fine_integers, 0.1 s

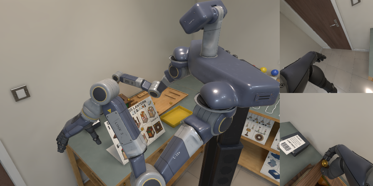R 548 -587 211, -1 0 -100, 82 -58 -1, 27, tips 14 26 124, 24 68 125, 6 68 125, -10 41 59, -21 40 54. L 535 210 505, 0 0 -100, -100 0 0, 96, tips 15 12 123, 21 -106 124, 4 -106 125, -13 -107 122, -28 -104 102. Base. Camera 338 689 963, -3 -87 -49, -100 6 -4
54821,-58692,21082,-27853,-14409,198,2747,1430,2560,12434,2379,6812,12527,585,6802,12490,-1006,4137,5908,-2135,3950,5372,53485,20962,50455,22206,-22206,-24,9600,1505,1200,12308,2109,-10567,12423,401,-10621,12530,-1254,-10687,12155,-2814,-10438,10222,0,0,0

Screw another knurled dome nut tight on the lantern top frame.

54813,-58764,21063,-24837,-19129,85,2764,1517,2515,12435,2378,6855,12536,583,6768,12492,-1008,4089,6399,-2080,3956,5744,53530,20956,50428,22211,-22211,-39,9600,1505,1199,12308,2110,-10567,12423,401,-10621,12529,-1254,-10687,12155,-2814,-10438,10222,-3,-3,1
